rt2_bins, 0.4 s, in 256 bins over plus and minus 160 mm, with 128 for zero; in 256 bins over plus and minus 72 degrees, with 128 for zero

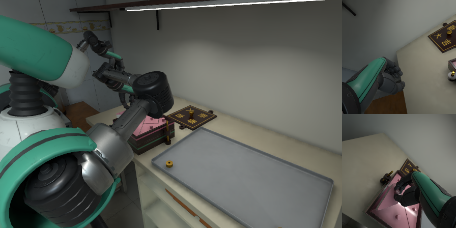R 457 220 138, 0 0 -100, 99 11 0, 6, tips 15 36 124, 24 58 125, 7 56 125, -10 42 57, -22 41 52. L 529 430 244, 1 0 -100, -98 -18 -1, 18, tips 15 -30 124, 21 -63 125, 4 -63 125, -12 -64 121, -28 -65 109. Base. Camera 37 -533 529, 59 66 -46, 73 -68 -3

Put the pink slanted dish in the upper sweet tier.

0 128 129 121 131 128 126 255 128 128 128 128 128 128 128 128 128 128 128 128 128 128 128 128 128 128 128 128 128 206 128 128 128 128 128 128 128 128 128 128 128 128 128 128 128 128 128 128
